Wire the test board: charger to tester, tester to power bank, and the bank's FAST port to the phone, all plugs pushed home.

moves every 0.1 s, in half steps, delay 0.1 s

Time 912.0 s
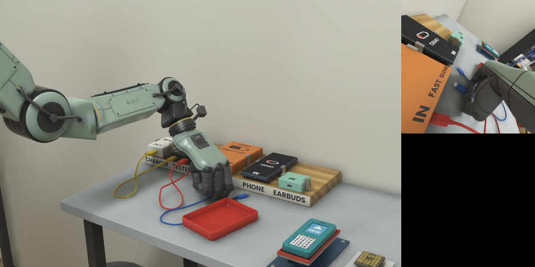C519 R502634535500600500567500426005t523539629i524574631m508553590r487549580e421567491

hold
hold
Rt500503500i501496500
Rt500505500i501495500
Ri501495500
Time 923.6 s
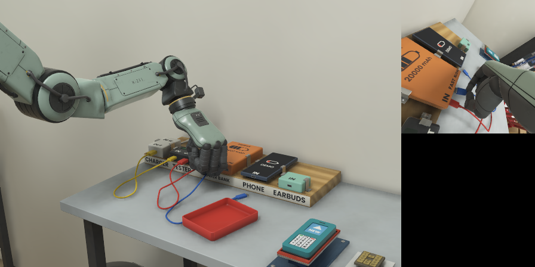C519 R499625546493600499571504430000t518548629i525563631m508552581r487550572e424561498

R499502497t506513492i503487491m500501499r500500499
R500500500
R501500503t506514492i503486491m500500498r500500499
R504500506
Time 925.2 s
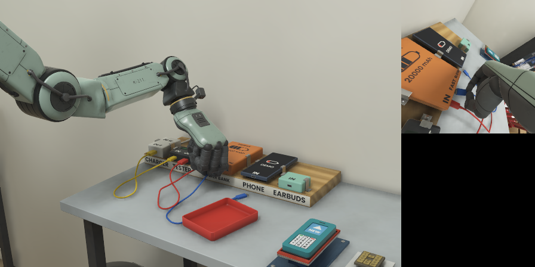C519 R499625546493600499571504430000t518548629i525563631m508554577r487551568e424561499

R492498493499514502500
R491494496499522502500
R490494498500528504500
R494494504500528506500
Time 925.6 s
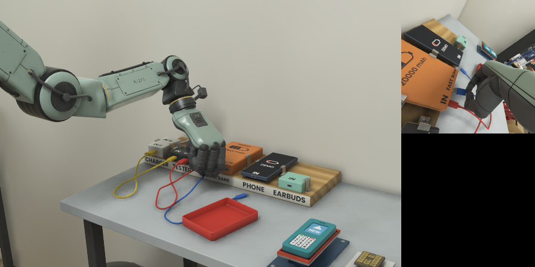C519 R497625545491600499562505421000t518548629i525563631m508554577r487551568e427557501

R494496504500524506500
R497496501501514503500
R498498499500506500500
hold
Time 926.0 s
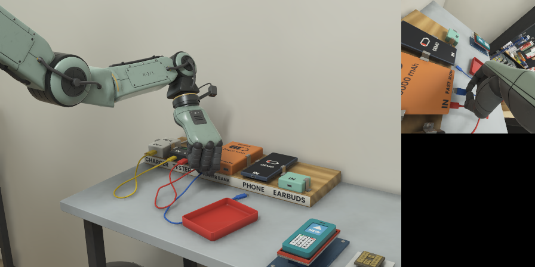C519 R497624545488599501549507413000t518548629i525563631m508554577r487551568e430553504

hold
hold
R503502499502496507500
R506504496502492512500
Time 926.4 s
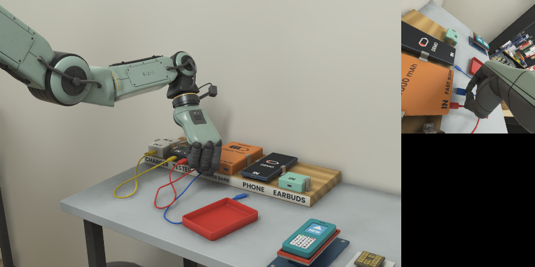C519 R496624546488599501549507413000t518548629i525563631m508554577r487551568e430553504

R508504497504490512500
R505504498504490512500
hold
hold
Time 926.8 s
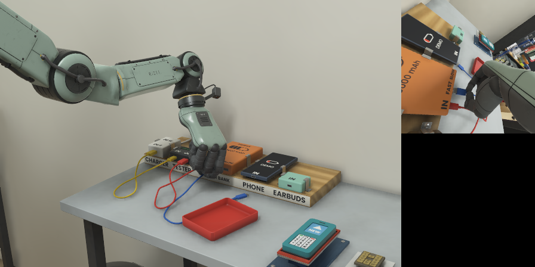C519 R497625545479598502554513417000t518548629i525563631m508554577r487551568e433552503

R500500500
hold
hold
R503500503
R503500508501500498500
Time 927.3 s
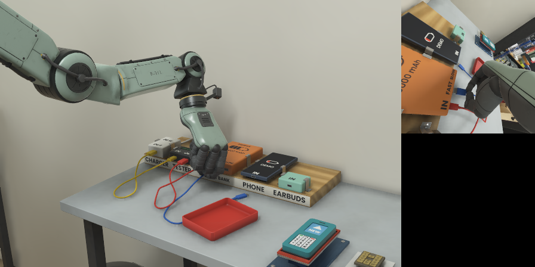C519 R498625545479598502554513417000t518548629i525563631m508554577r487551568e433551504

R503500508
R503500508
R505498509
R505498509
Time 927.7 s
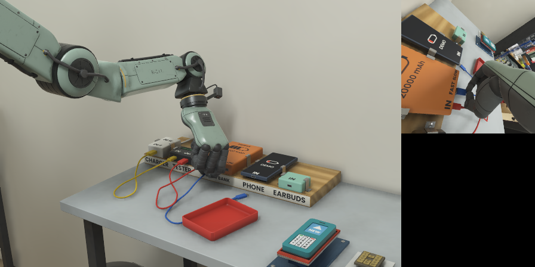C519 R498625547479598502554513417000t518548629i525563631m508554577r487551568e434549505

R506498507
R505498509
hold
hold
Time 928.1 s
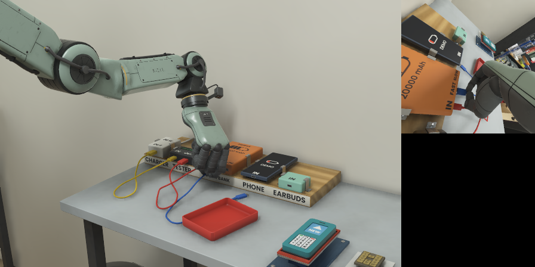C519 R499625547479598502554513417000t518548629i525563631m508554577r487551568e434548506

hold
R504494510
R505492515
R508490518
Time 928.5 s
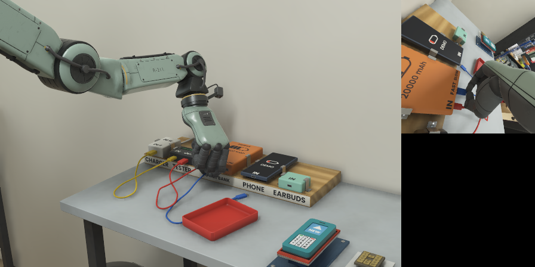C519 R498625547479598502554513417000t518548629i525563631m508554577r487551568e435547506

R509492521
R511494521
R510494517
R513492520
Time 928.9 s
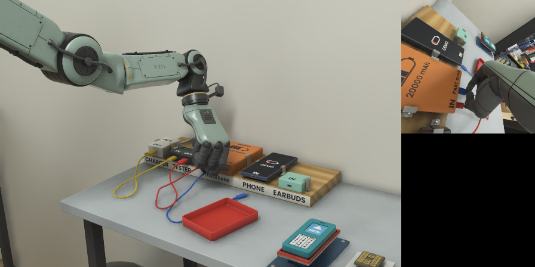C519 R499624549479598502553513417000t517549629i525563632m508554577r487551568e436544508

R515492523
hold
hold
R511492515
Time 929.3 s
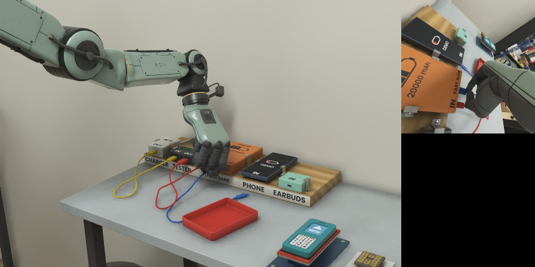C519 R499624549478598502553513416000t517550629i525564632m508554577r487551568e437543509

R507494509
R505498504
R500500500
R500500500
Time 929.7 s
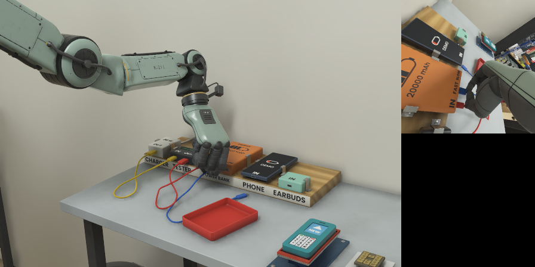C519 R499624549480598503554513417000t517549629i525563632m508554577r487551568e435547507

hold
hold
Rt508516490i504484488
Rt506506495i502494494m500498504r500499504
Rt504494498i499506498m500496507r500497508
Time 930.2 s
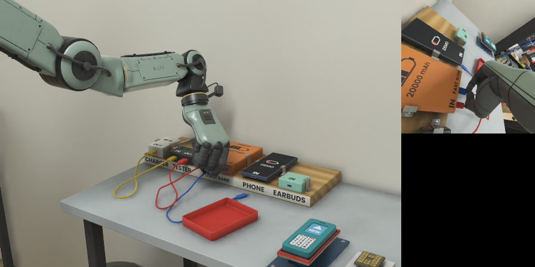C519 R499625549479598502554513417000t517549629i525563631m508554578r487551569e435547507

Rt503490499i498511499m500500507r500497509
Rt504489501i498512501m499500508r500499507
Rt504490502i499507501m500500503r500500504
R501500498t505494501i500501500m500500503
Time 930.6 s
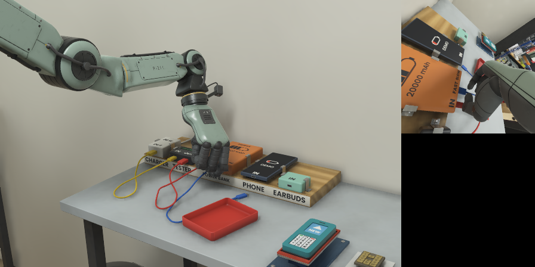C519 R499624549479598502554513417006t521538628i524575631m508552587r487548579e435547507

R501500498t502498500m500501502
R498494495t499502500
R494480493m500500502
R499466487499500497500t499502500m500500501
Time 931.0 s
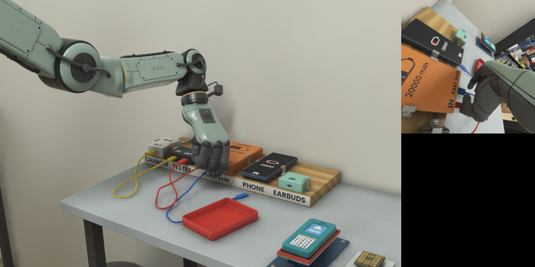C519 R498622548479598502554513417007t522537629i524574630m508552589r487548579e434549506

R509452482497498497500
R524456473495496491500t500501500
R540476460493494486500
R545498451491492486500
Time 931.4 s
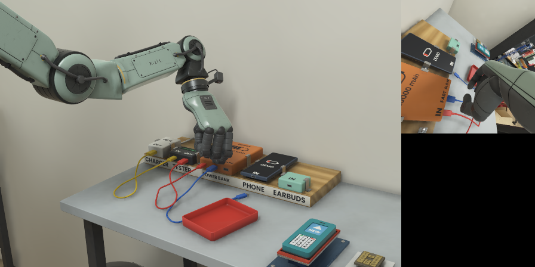C519 R504614542486599499557507418006t522538629i524574630m508552590r487548579e432553502

R542510454491492486500
R535520460492494488500
R527528470494496489500
R519536479497498492500
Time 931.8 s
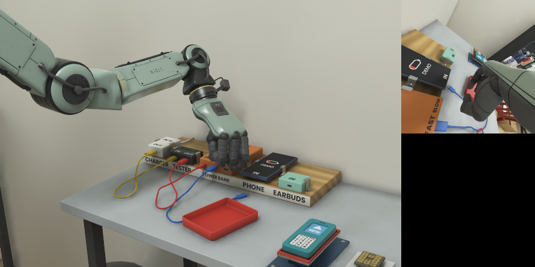C519 R512618533495600492561497421006t522538629i524574630m508552590r487548579e432556498

R511538487498498495500
R507534494
R501528498
R500522500
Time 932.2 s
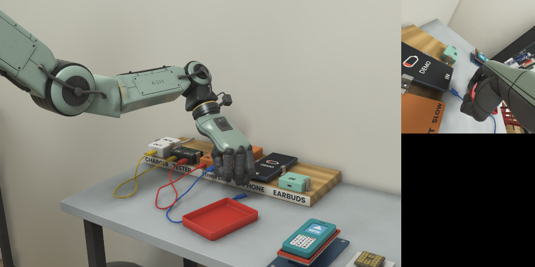C519 R514626531497600491562495421006t522538629i524574630m508552590r487548579e433556497

R500516500
R500510500
hold
hold
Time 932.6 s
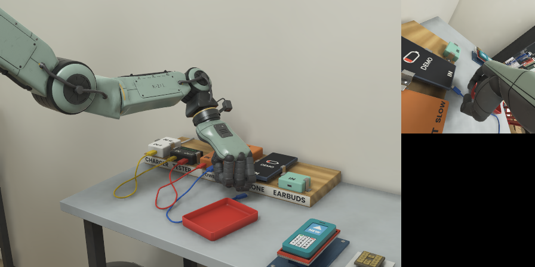C519 R514628531497600491562495421006t522538629i524574630m508552590r487548579e433556498

hold
hold
R500510500
R500518500501500498500
R503520499
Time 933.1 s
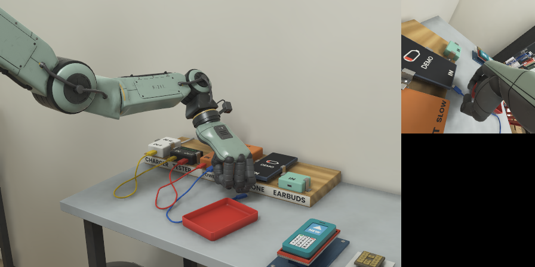C519 R514630531498600492562495421006t522538629i524574630m508552590r487548579e433555498

R501518498
R500514500500498500500
R500512500
R502510501
